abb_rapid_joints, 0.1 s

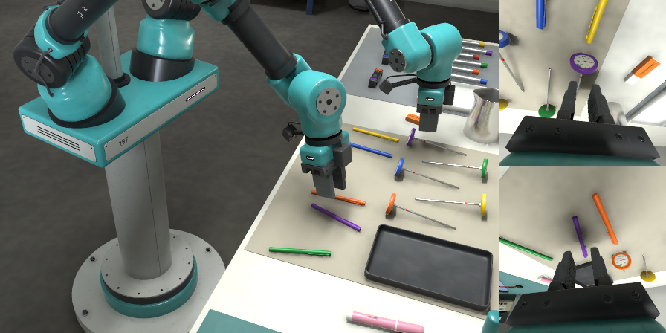R joints -11 46 105 -56 29 65, 697 -140 70, 26 -3 -97, 12 99 0, 28. L joints -7 55 77 -30 48 40, 776 202 66, 11 3 -99, -24 97 0, 22. Camera 1031 -945 750, -44 67 -59, 84 55 1
T_ROB_R: MoveAbsJ [-11.4,46.5,104.6,-55.7,29.4,65.4], vmax, fine, tool0;
T_ROB_R: g_MoveTo 27.6;
T_ROB_L: MoveAbsJ [-6.9,55.5,76.8,-30.4,48.2,40.0], vmax, fine, tool0;
T_ROB_L: g_MoveTo 22.0;

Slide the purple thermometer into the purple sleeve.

T_ROB_R: MoveAbsJ [-9.9,49.8,102.3,-57.4,28.6,65.9], vmax, fine, tool0;
T_ROB_L: MoveAbsJ [-6.3,58.4,75.1,-30.8,47.5,40.2], vmax, fine, tool0;
